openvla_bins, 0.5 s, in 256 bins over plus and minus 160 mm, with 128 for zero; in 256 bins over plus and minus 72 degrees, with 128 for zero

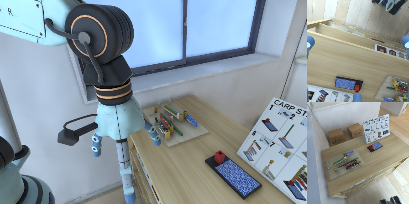R -54 124 349, 7 88 47, -18 -45 87, 142, tips 0 -82 147, 71 41 147, -71 41 147. Base. Camera 606, -7 -88 -47

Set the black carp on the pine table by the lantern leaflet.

128 128 128 128 128 128 255 128 128 128 128 128 128 128 128 128 165 191 135
